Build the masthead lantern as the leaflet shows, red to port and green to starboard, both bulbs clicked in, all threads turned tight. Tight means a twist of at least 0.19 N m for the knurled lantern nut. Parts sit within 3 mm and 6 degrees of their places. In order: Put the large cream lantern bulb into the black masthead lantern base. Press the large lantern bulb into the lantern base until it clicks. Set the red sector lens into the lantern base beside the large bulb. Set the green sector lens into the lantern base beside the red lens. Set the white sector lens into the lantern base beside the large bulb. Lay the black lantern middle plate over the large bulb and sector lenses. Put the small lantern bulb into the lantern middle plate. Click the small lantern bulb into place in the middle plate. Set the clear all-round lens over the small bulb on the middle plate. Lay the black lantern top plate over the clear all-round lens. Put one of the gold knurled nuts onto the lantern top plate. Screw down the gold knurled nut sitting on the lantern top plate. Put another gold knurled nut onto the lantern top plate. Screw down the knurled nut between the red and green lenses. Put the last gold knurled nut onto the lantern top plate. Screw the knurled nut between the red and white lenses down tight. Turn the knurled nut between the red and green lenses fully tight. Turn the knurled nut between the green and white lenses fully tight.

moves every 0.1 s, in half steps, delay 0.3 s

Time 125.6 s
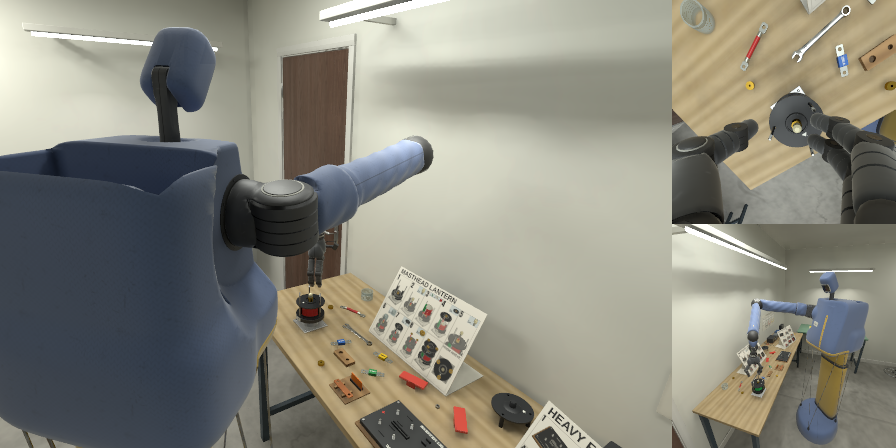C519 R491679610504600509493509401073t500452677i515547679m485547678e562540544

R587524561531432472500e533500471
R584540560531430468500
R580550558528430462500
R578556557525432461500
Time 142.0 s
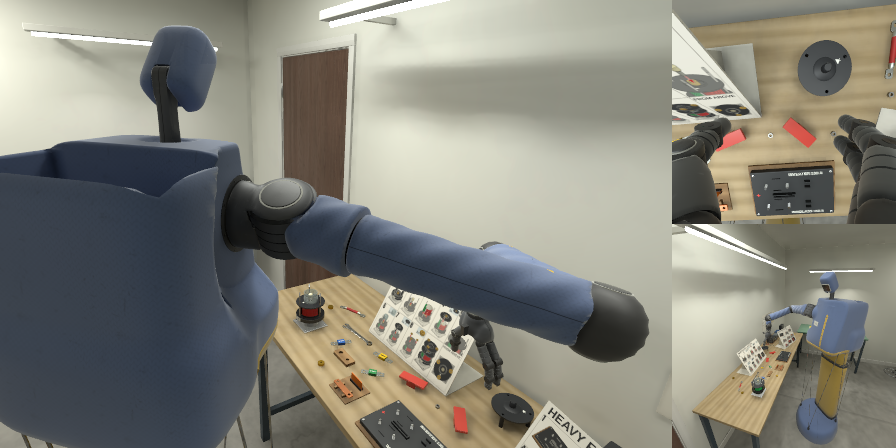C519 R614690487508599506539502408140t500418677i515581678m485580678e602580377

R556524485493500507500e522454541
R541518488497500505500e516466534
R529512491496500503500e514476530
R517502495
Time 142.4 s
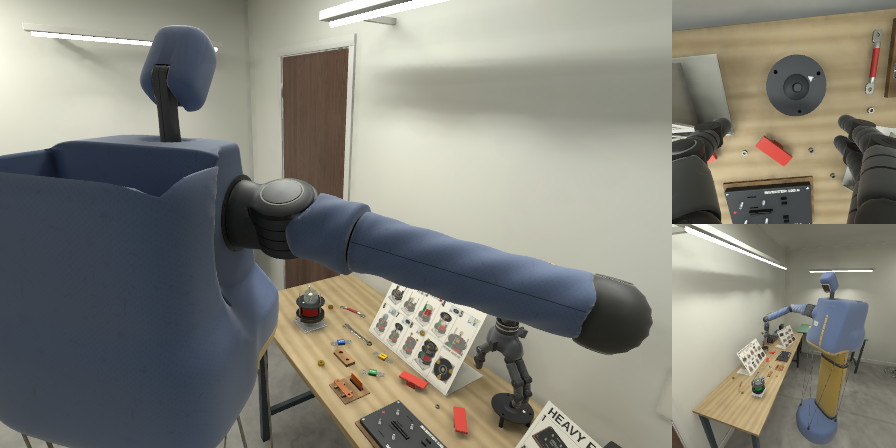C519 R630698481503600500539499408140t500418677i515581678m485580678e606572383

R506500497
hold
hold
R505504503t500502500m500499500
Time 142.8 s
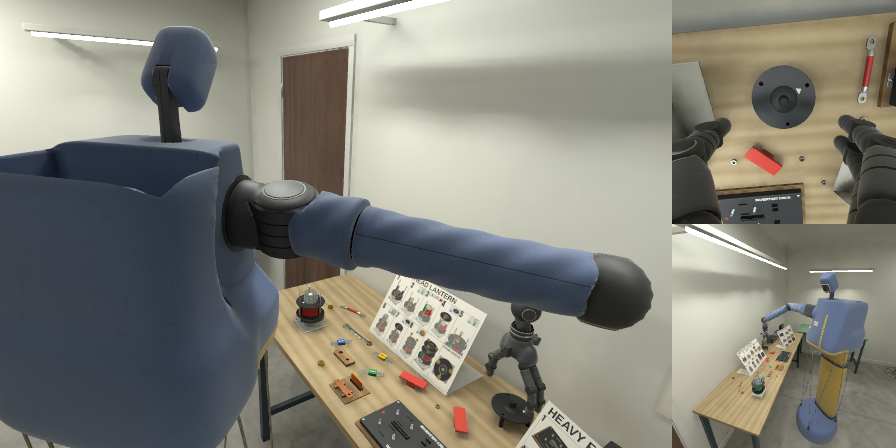C519 R636701479501600498539498408140t500418677i515581678m485580678e607569386

R511514506i500498500m500498500e512484530
R520526510e516478544
R523538512e515482548
R518546511502500500500e515490548
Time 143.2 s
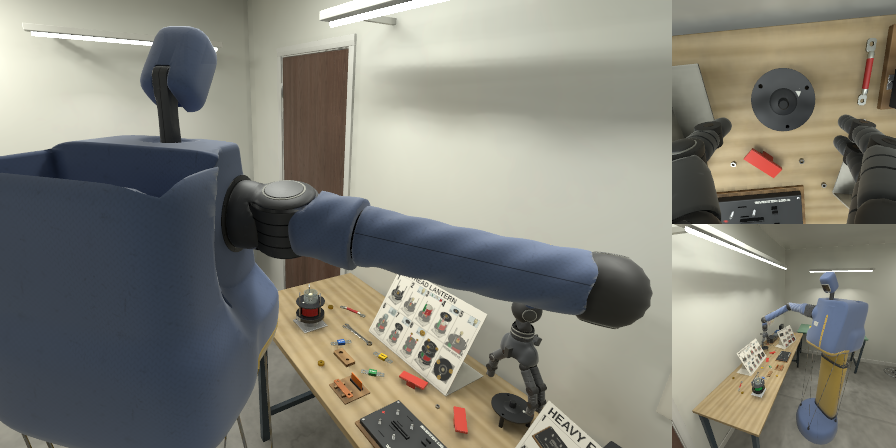C519 R637703480501600498539498408138t500420677i515580678m485579678e608568389

R509550504e512494544
R500546498e514494540
R498536498
R496526499
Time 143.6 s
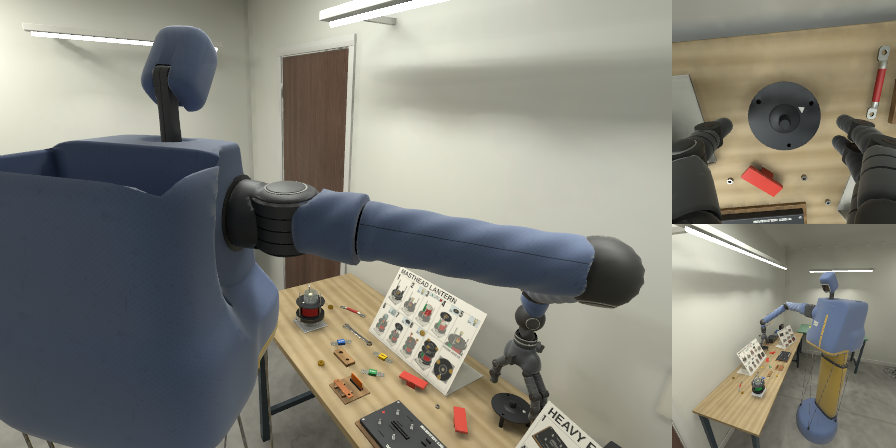C519 R641713482500600498540498408136t500420677i515579678m485578678e611565398

R496518499
R498508498
hold
hold
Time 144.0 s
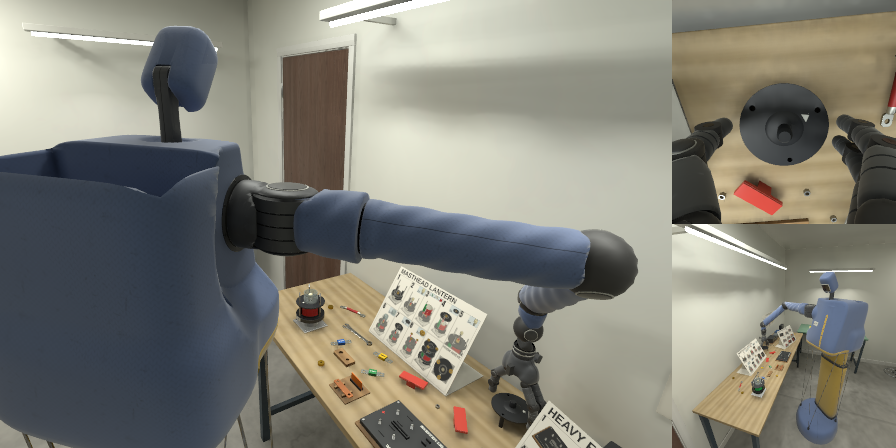C519 R641719482501600499540499408136t500420677i515579678m485578678e612565402

Rt500503500i500496500m500496500
Rt500504500m500495500
Ri500496500m500495500
Rt500503500i500496500m500495500
Ri500496500m500495500
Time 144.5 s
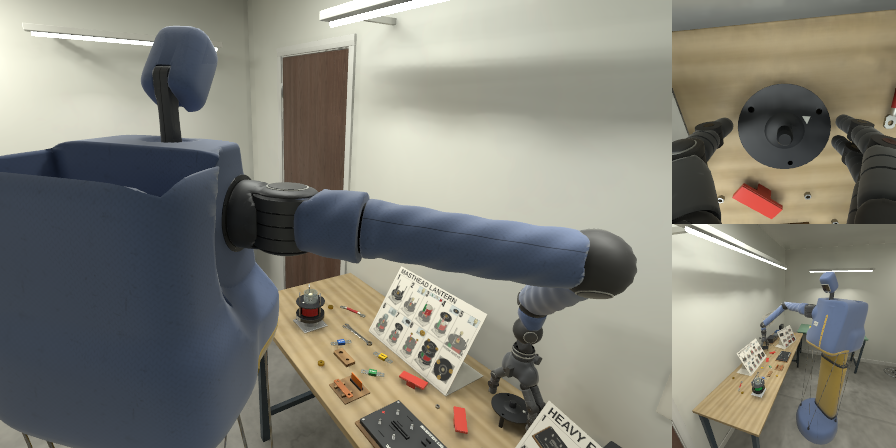C519 R641720482501600499539499408130t500423677i515576678m485575678e612565402

Rt500502500i500495500m500495500
Rt500503500i500495500m500495500
Rt500503500i500495500m500494500
Rt500503500i500495500m500494500
Rt500499500i500495500m500499500
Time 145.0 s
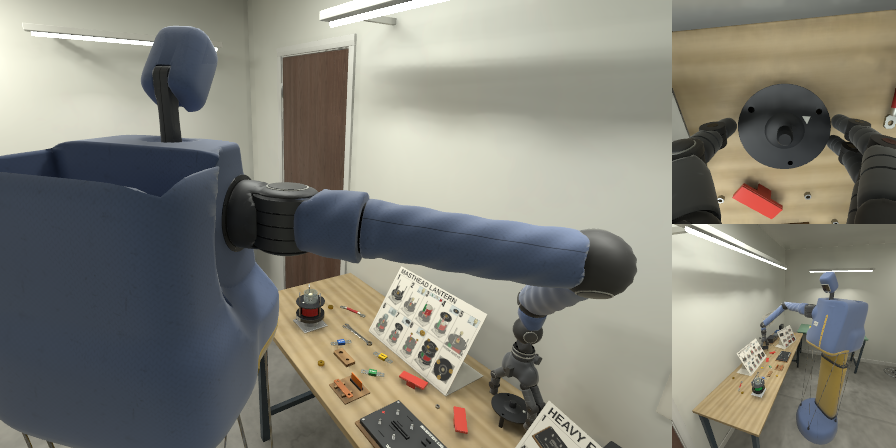C519 R641720482501600499539499408121t500426677i515570678m485569678e612565402

Ri500495500
Rt500505501i500498501m500496501
Rt500515501i500493501m500489501
Rt500523501i500487501m500484501
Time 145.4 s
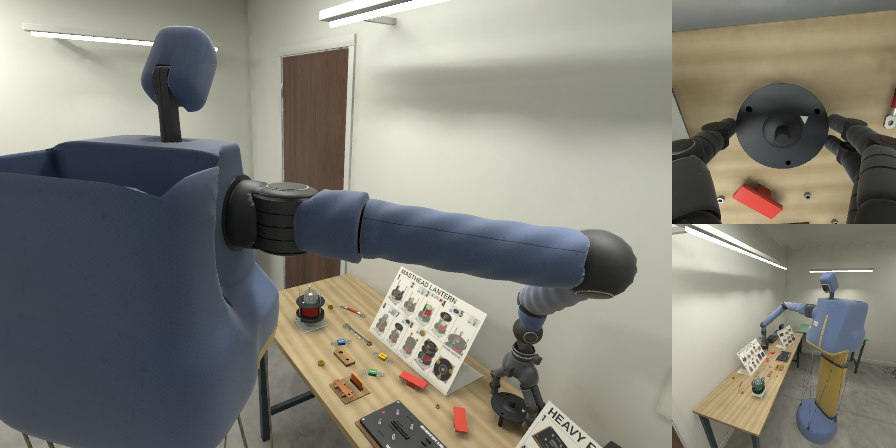C519 R641720482501600499539499408117t500427677i515565678m485566678e612565402

Rt500523500i500484500m500482500
Rt500523500i500482500m500480500
hold
R498488498
R498480498
R496470499
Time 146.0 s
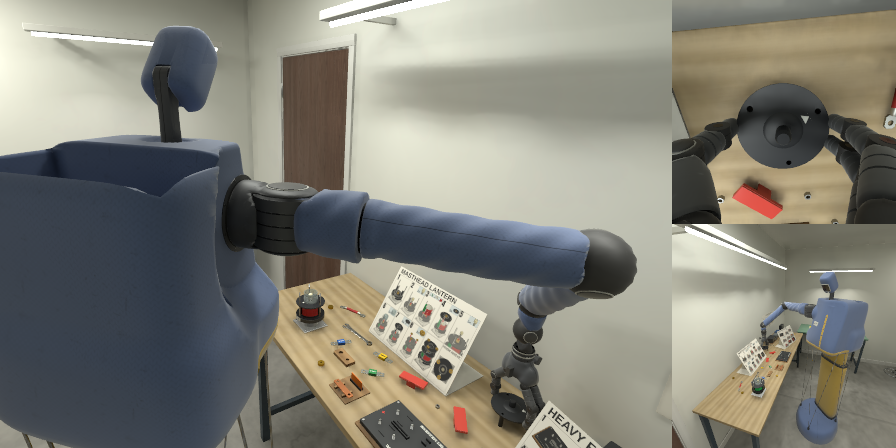C519 R641720482501600499539499408112t500430677i515565678m485565678e612565402

R496466499
R496460499
R498460500
R498466498
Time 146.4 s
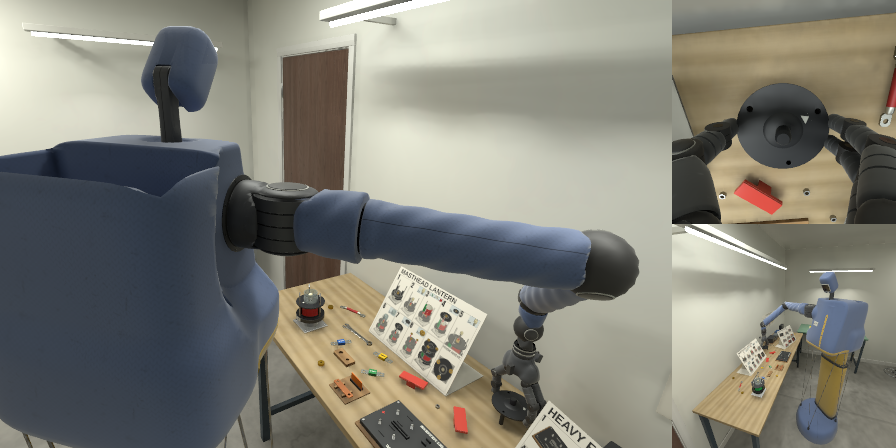C519 R641716482501600499539499408112t500430677i515565678m485565678e612564399

R498476500
R498486498
hold
hold
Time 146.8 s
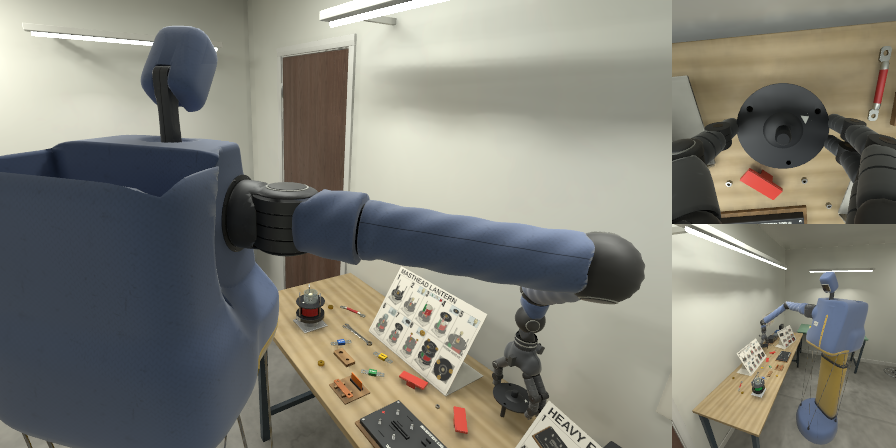C519 R641710482501600499539499408112t500430677i515565678m485565678e611564396

R496496499
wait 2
R496482499500502498500
R493468497501504496500
R485450495503508493500
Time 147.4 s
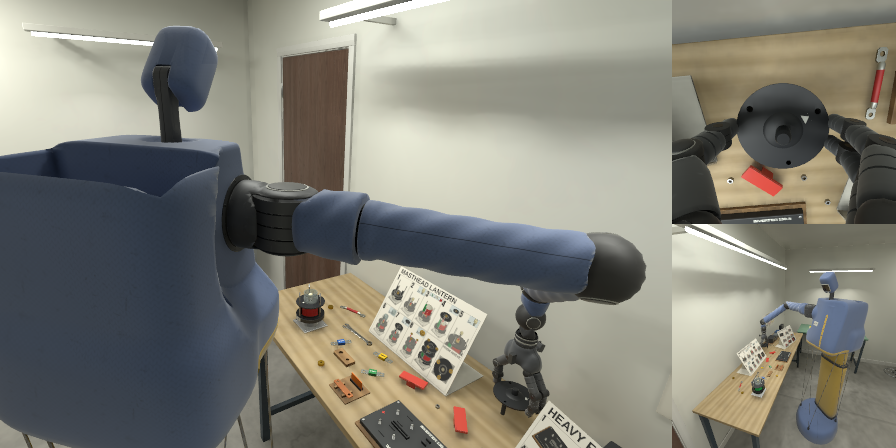C519 R641709482501600499539499408112t500430677i515565678m485565678e611564396

R472438491504510491500
R446430494508514486500e478502437
R420432499511518482500e474508436
R400442510511522484500e481508453
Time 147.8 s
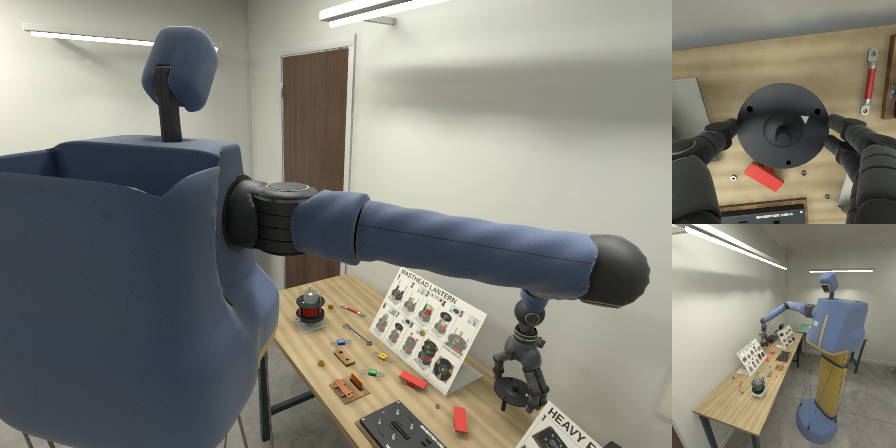C519 R640702482504600500536499407112t500430677i515565678m485565678e608563388

R388452523512524488500e492500477
R387464535511526496500e503500504
R391468547511526502500e511502526
R392472555511528504500e517500550
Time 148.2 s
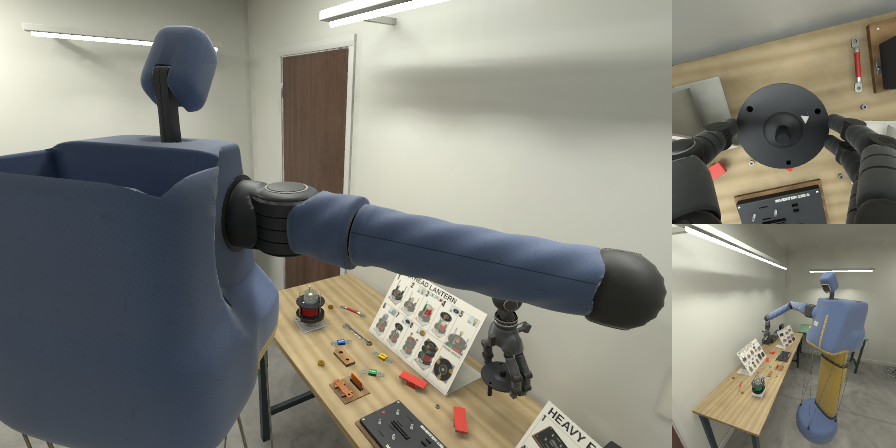C519 R623689483516598506523502403112t500430677i515565678m485565678e604564378

R396474562511530502500e525498569
R397476568509532504500
R402476573508534509500
R404476577506534513500
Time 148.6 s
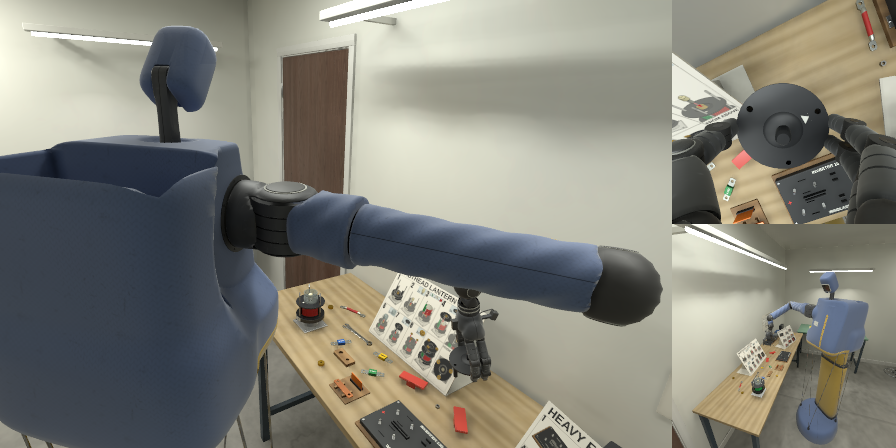C519 R601683493519598511503510401112t500430677i515565678m485565678e608564387

R407476580505534515500
R409478582505536513500
R412478584506536511500
R414478585506538511500e509488622
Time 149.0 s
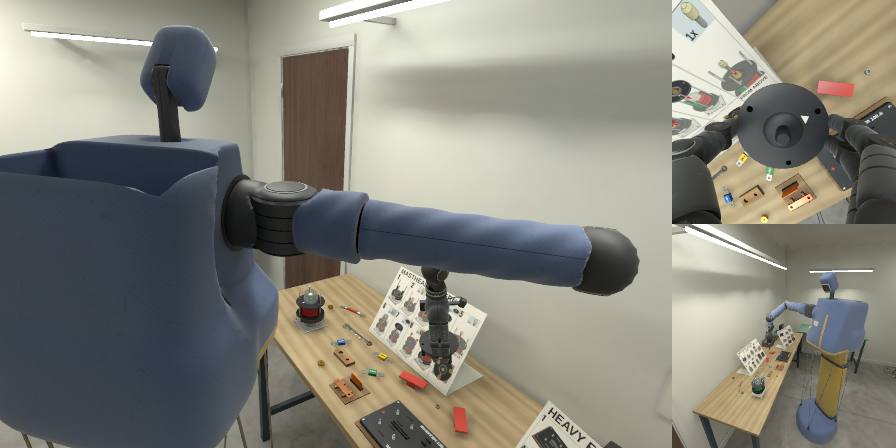C519 R581679509516598511478515404112t500430677i515565678m485565678e614562411

R415478587508538509500e501486624
R417478589511538506500e496488621
R417480589513536506500e489488616
R419482590516536507500
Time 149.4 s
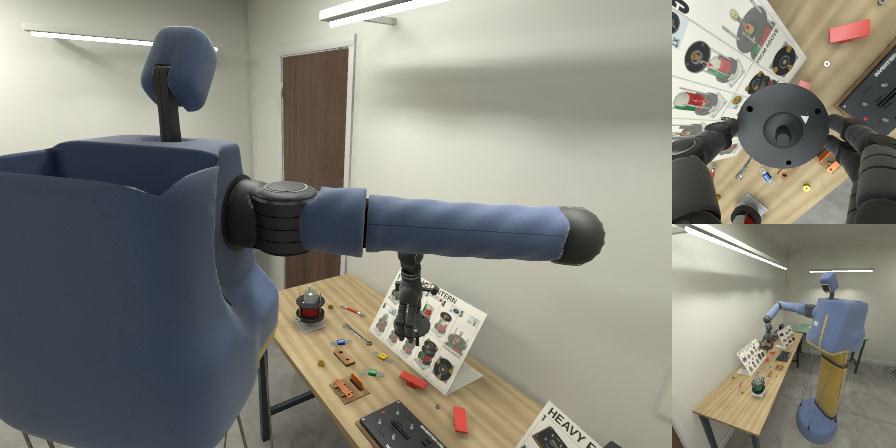C519 R564675527512599512452516414112t500430677i515565678m485565678e616560439

R419482590516536507500
R421484588518536507500
R421482590521536506500e472498599
R421484590520534508500e469496597
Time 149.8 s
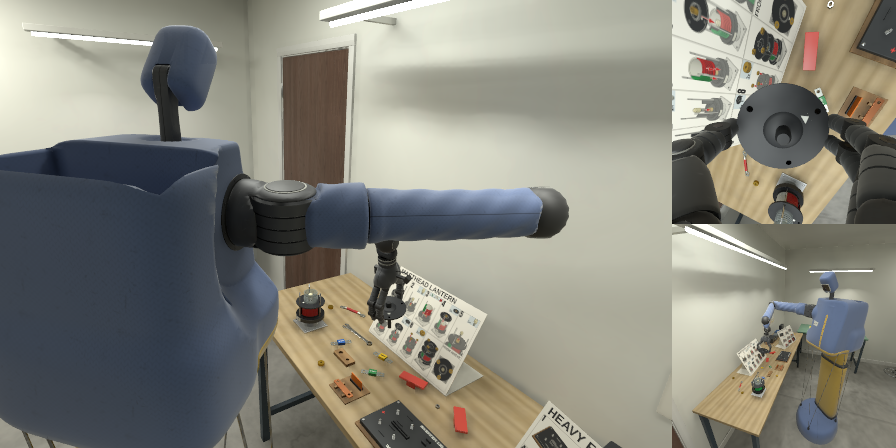C519 R547672546511598518430521431112t500430677i515565678m485565678e613558465

R419484590518534509500e462498601
R420486592512532510500e454500604
R420492592506532513500e448494605
R420492592501530514500e439468607
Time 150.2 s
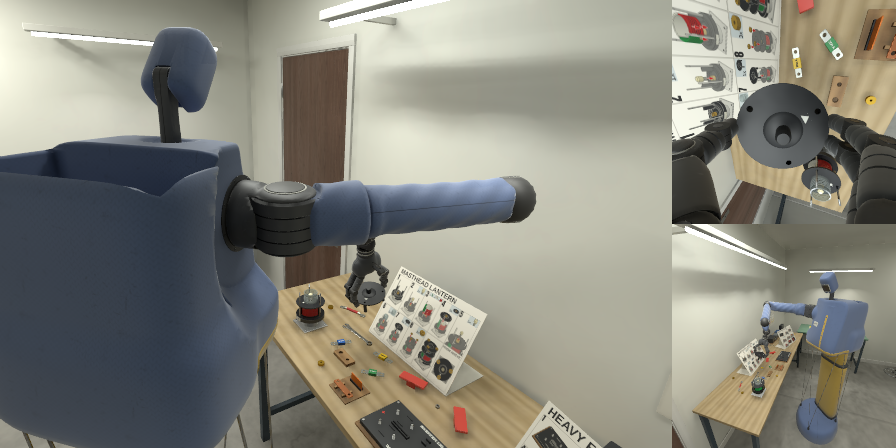C519 R532669566512595527414524454112t500430677i515565678m485565678e605557489

R418490593498528513500e432466606
R417496591490528512500e428486603
R415500589485526515500e421500600
R416502585480524514500e414482597
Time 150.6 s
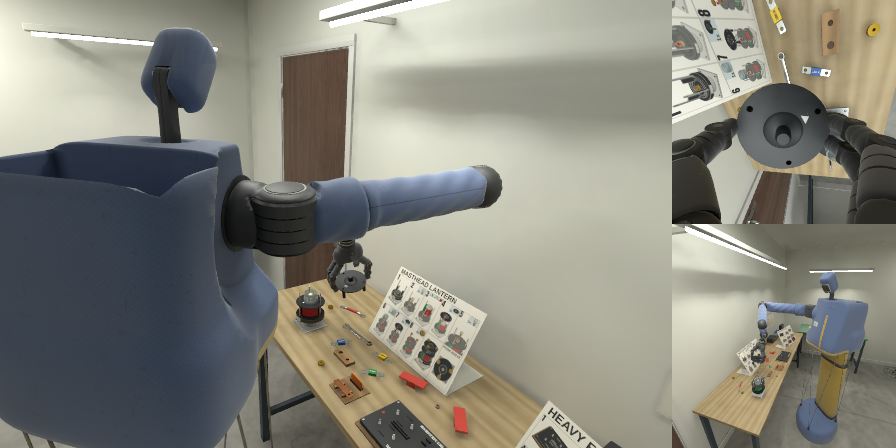C519 R516668586511596527404518476112t500430677i515565678m485565678e591551514

R419506578478522514500e411484592
R425508567480518512500e417498579
R431512554483514509500e427502565
R440512540489512506500e435492553
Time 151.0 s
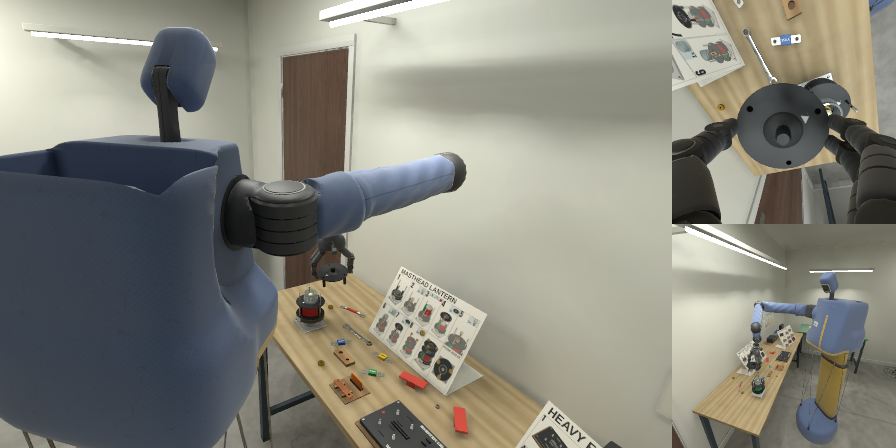C519 R499669604506599513400507493112t500430677i515565678m485565678e573548535

R451510530493510505500e447492540
R465508519495506505500e468504524
R476506513e479514516
R487500506
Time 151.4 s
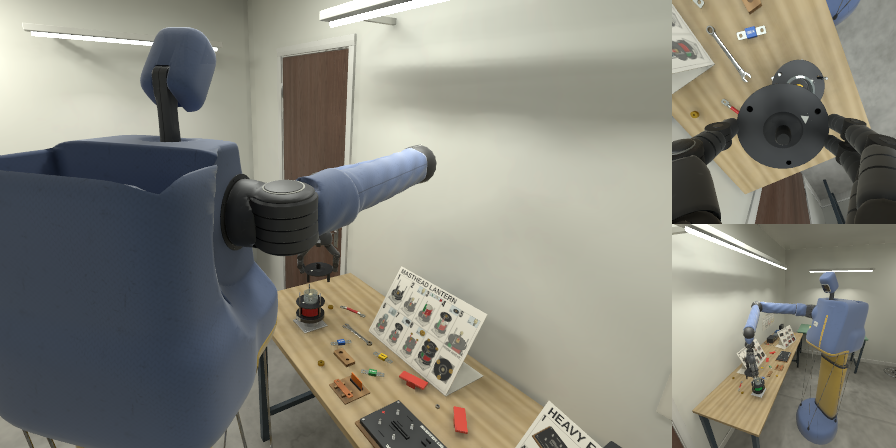C519 R485672615500600501400500504112t500430677i515565678m485565678e559547547

hold
hold
hold
R497500486500502500500
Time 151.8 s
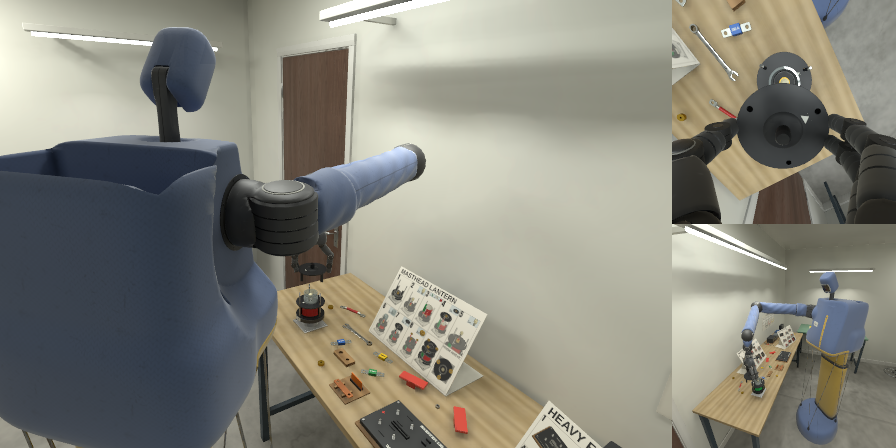C519 R481674618498600500400498505112t500430677i515565678m485565678e556548549

R496504470
R495506452
R495506442
R494510444
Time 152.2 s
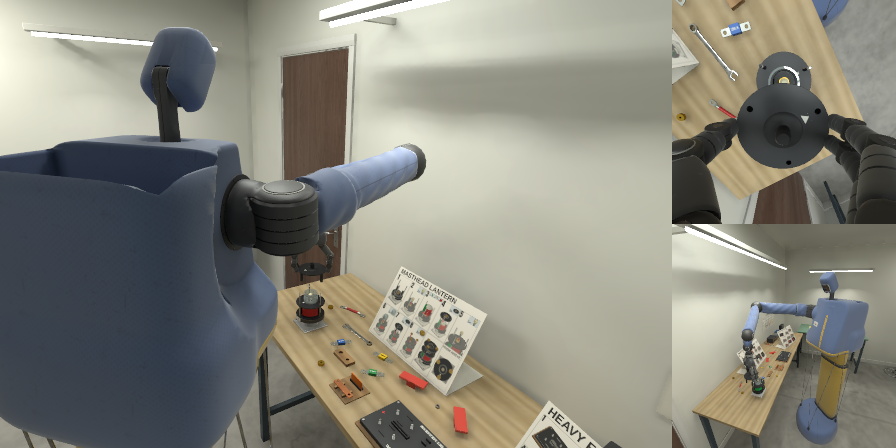C519 R481674616498600500400498506112t500430677i515565678m485565678e558549548

R494514456
R495516474
R496518491498500500500
R498518498e493508505
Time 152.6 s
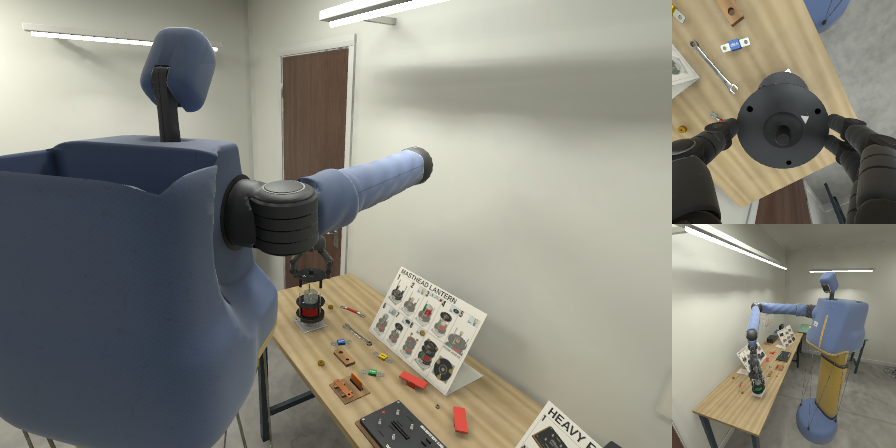C519 R480677605498600500400498506112t500430677i515565678m485565678e562551545

R498516498e491510506
R498508498
hold
hold
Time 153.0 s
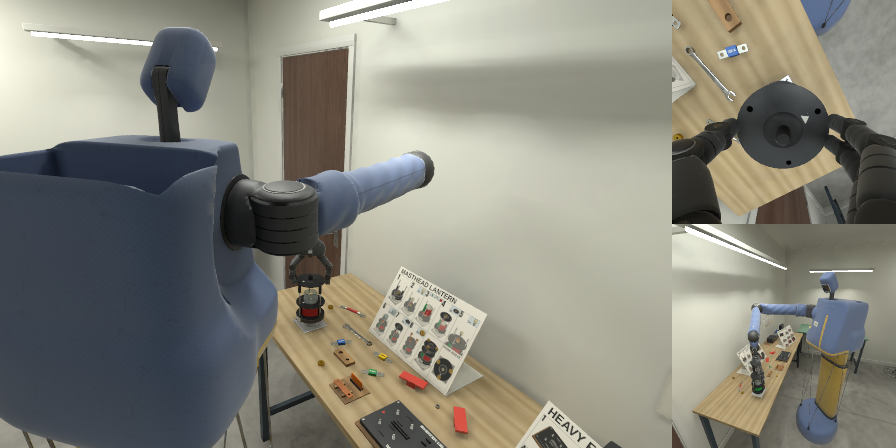C519 R480681604498600499400498506112t500430677i515565678m485565678e562553545

hold
R498510498
R496524501
R498536498
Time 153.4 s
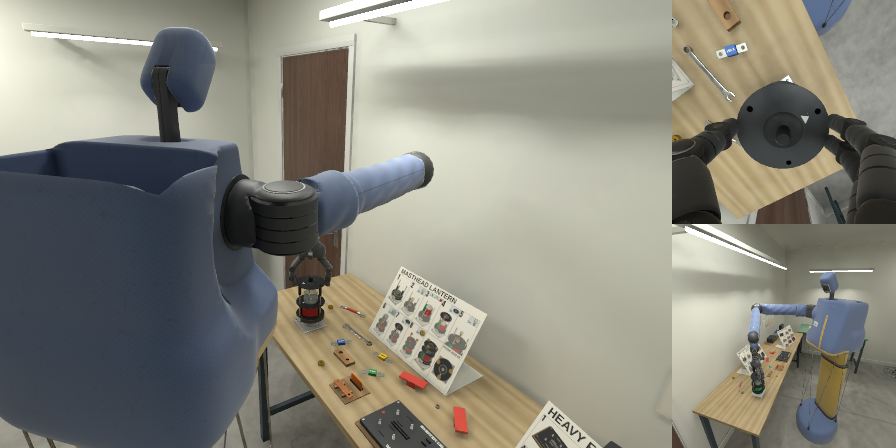C519 R480682603498600499400498506112t500430677i515565678m485565678e562553545

R498536498
R498530498
R498520498
R497514496
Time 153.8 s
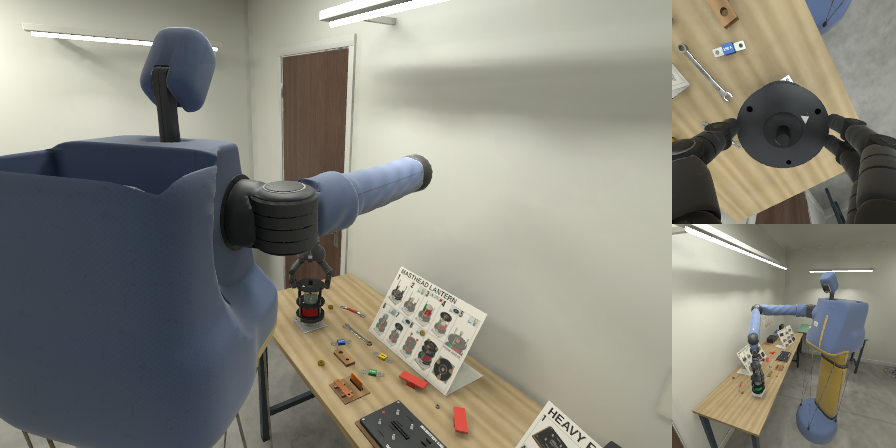C519 R480688604498600499400498506112t500430677i515565678m485565678e561558546

R498512498
R498506498
hold
R498502498
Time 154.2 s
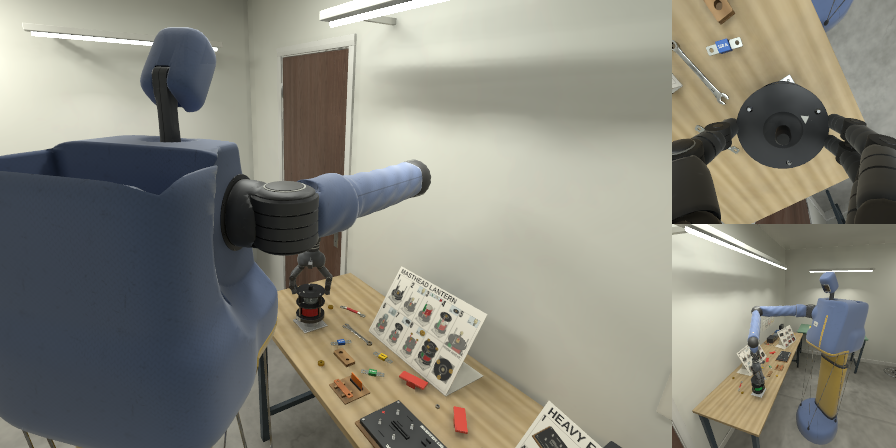C519 R480693603498600499400498506112t500430677i515565678m485565678e561561546

hold
hold
hold
hold
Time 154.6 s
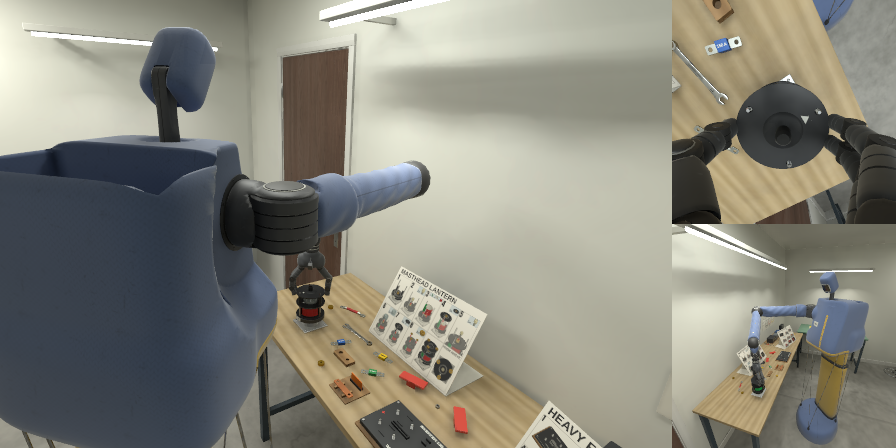C519 R480693604498600499400498506112t500430676i515565678m485565678e560561546

Rt500521501i500485500m500483500
Rt500509501i500493500m500492500
Rt500499500i500501500m500501500
R498502498500500500500t500498500i500501500m500502500
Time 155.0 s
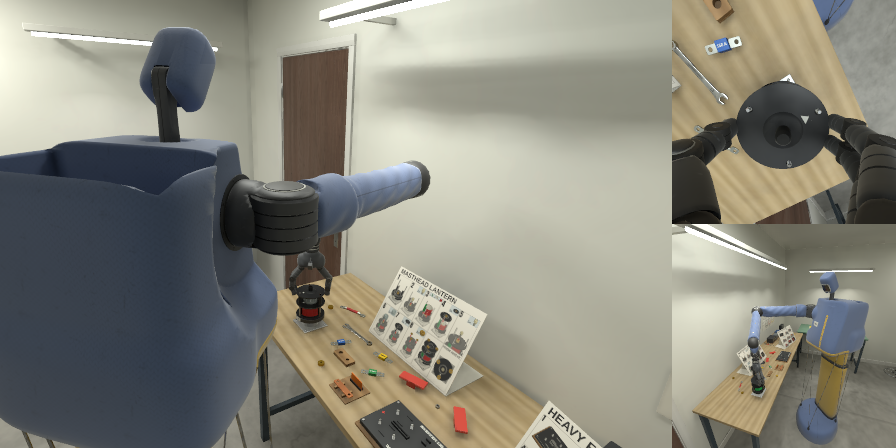C519 R480693604498600499400498506112t500430676i515565678m485565678e560561546

Rt500497500i500503500m500503500
Rt500497500i500503500m500503500
Rt500496500i500505500m500505500
Rt500499500
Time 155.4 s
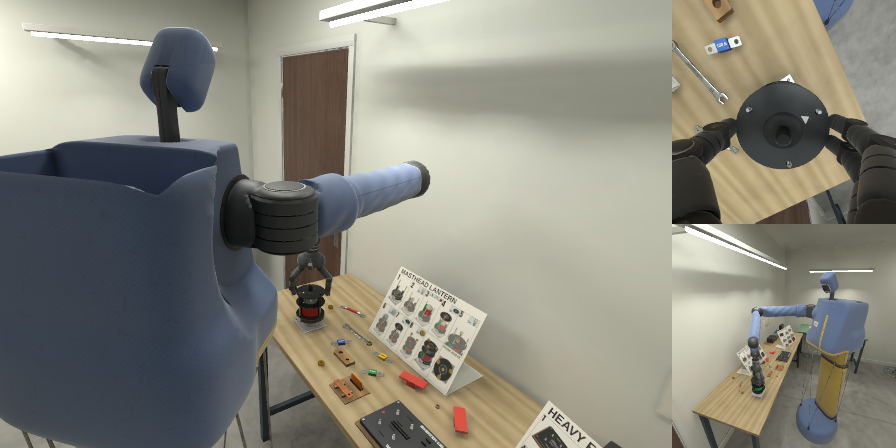C519 R480693604498600499400498506117t500428676i515567678m485567678e560561546

hold
Rt500502500
hold
R498496498
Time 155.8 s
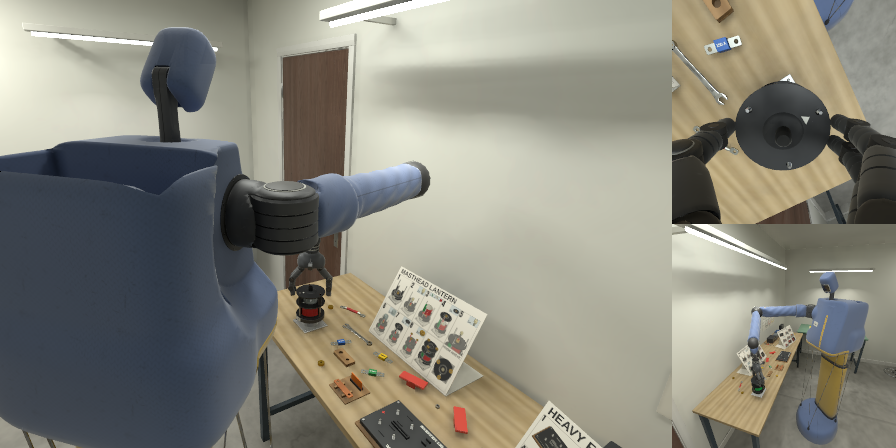C519 R480693604498600499400498506123t500426676i515572678m485572678e560561546

R498494498
R498486498
R498480498e500486502
R498472498
R495466497
R497464496
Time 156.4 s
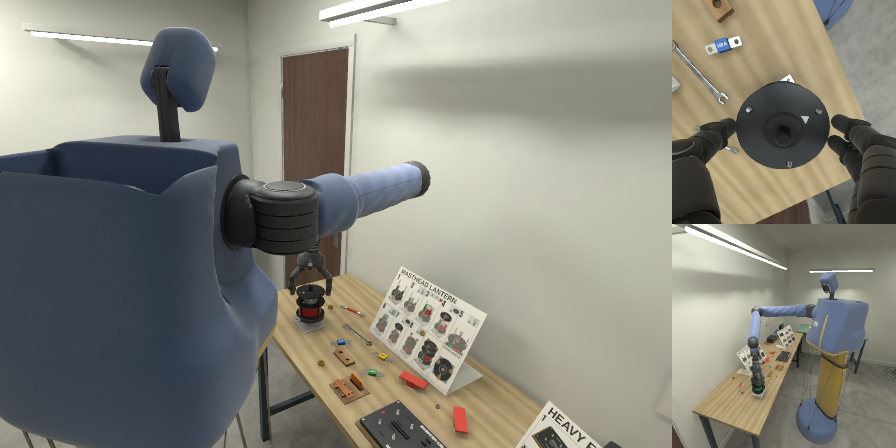C519 R480692604498600499400498506123t500427676i515572678m485572678e561559546

R498460498
R498464498
R498472498
R498484498
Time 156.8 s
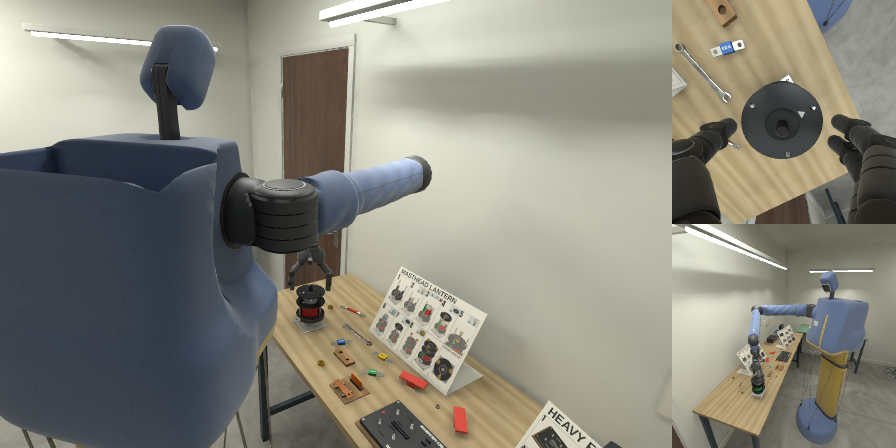C519 R480686604498600499400498506123t500427676i515572678m485572678e562555545

hold
hold
R507494503502498498500t500502500i500498500m500497500
R518488509504496497500t500510500i500490500m500489500
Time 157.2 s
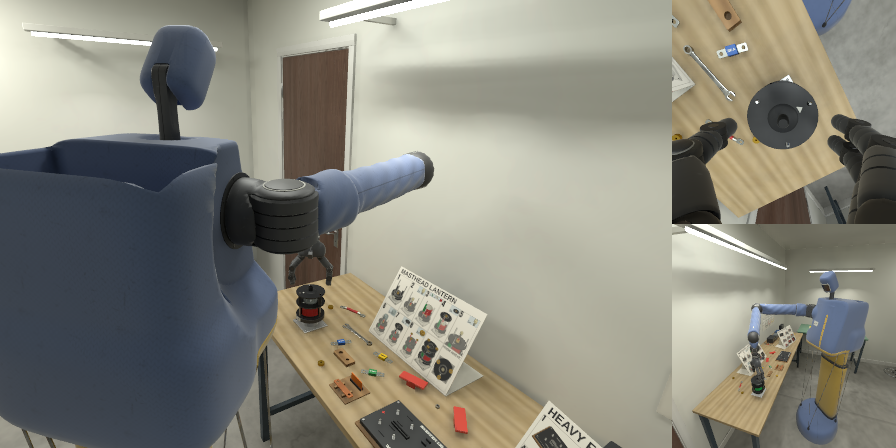C519 R480681604498600499400498506123t500427676i515572678m485572678e562553545

R532480518507492497500t500512500i500488500m500487500
R546476526513488495500t500510500i500488500m500487500e523478480
R562472535521482494500t500506500i500488500m500487500
R575472541525476491500t500504500i500488500m500487500
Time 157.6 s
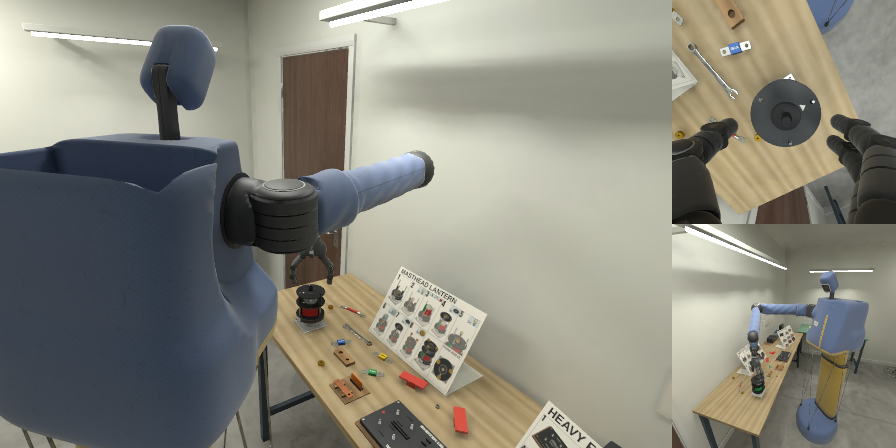C519 R483680605499600501400499504111t500432676i515566678m485565678e564552544

R588478547528470489500t500505500i500488500m500487500
R594488548530464484500t500508500i500488500m500488500e553490447
R600504546527462483500t500509500i500488500m500488500e551498448
R600518544521460482500t500510500i500488500m500488500e543506455
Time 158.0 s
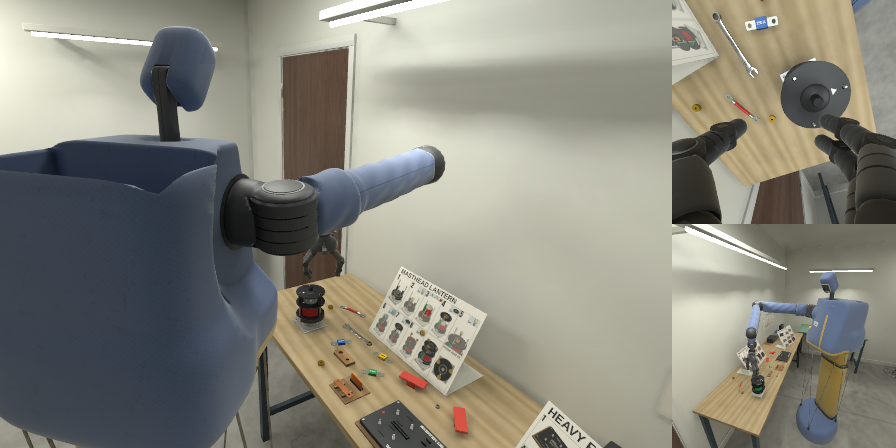C519 R497675614503599515401504490088t500441676i515551678m485549678e572547535

R599534541507460482500t500512500i500488500m500488500
R597542539493460485500t500512500i500488500m500488500
R596550537482460489500t500512500i500489500m500496500
R594556533475462495500t500512500i500495500m500496500e480518524
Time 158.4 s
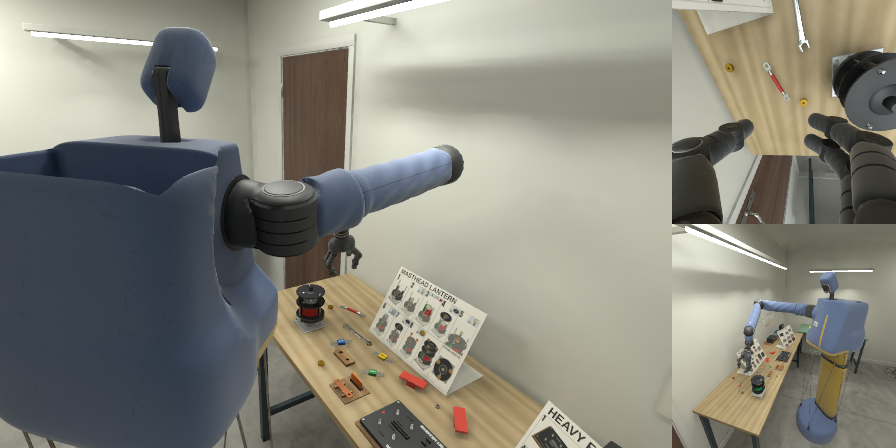C519 R518677624507594532408519465062t500451676i515537678m485535678e580546527

R587556531473466499500t500512500i500496500m500497500
R580552526474468501500t500501500m500498500
R571550519476474500500t500505498i500492498m500492498
R559542520482480501500t500501500i500499500m500499500e457548543
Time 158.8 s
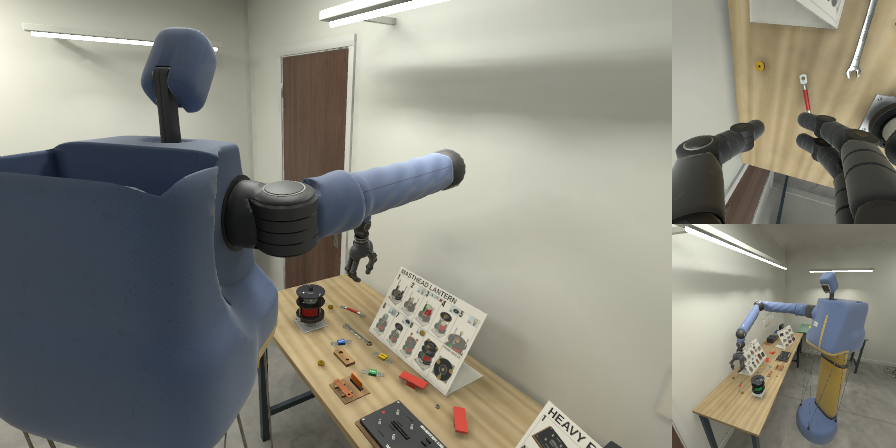C519 R539689631505598520423516438038t500467676i515526678m485527678e577550531

R547534514486486501500t500509498i500495499m500495499e466556535
R540530507490490500500t500500501i500503501m500502501e471550528
R527520505494492499500t500502500i500499500m500499500
R519512505498494498500t500499501i500504501m500503501
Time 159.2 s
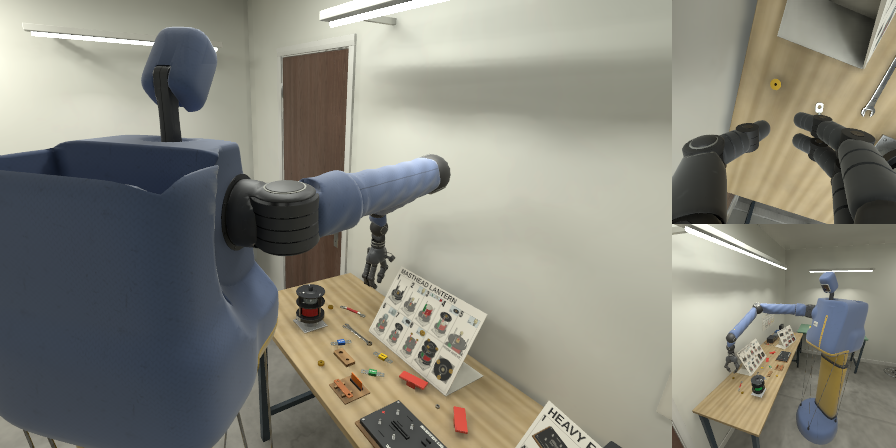C519 R553699635500600504436503424028t500472676i515522677m485522677e570558538

R509504502
Rt500500501
Ri500501500
hold
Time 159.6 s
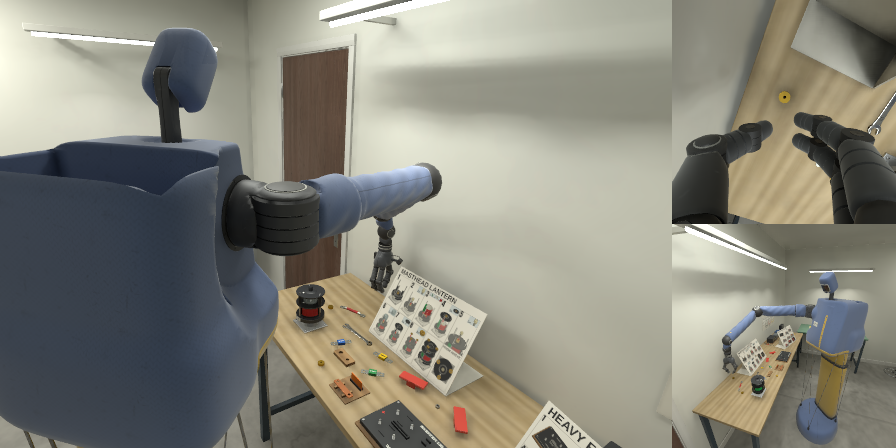C519 R559704637500600500440500420027t500474676i515523678m485523678e567561541

R498498498
R501506496
R504518491e498534500
R512532488e503552493
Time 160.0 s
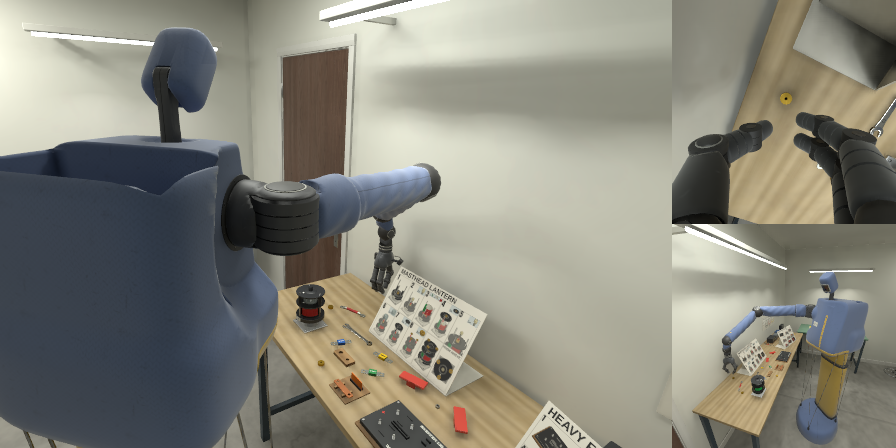C519 R559704637500600500440500420028t500474677i515524678m485524678e567562541

R515544485
R517556483
R515558485
R508554488
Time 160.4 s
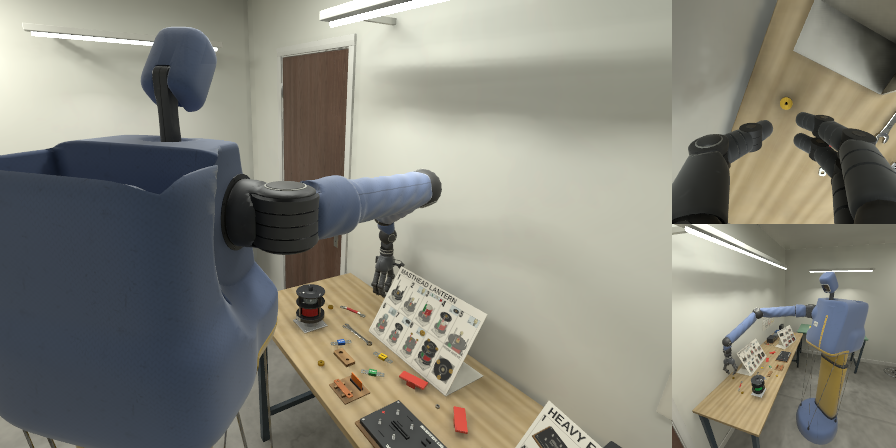C519 R562711635500600500440500420028t500474677i515524678m485524678e568568540

R503544493
R498532498
R498524498
R498518498
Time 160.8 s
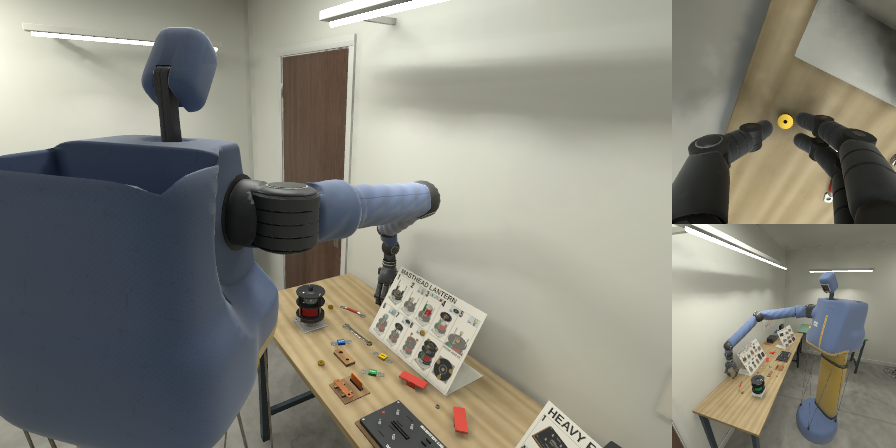C519 R564723633500600500440500420028t500474677i515524678m485524678e567576540

R497514496
R497508496
R497504496
hold
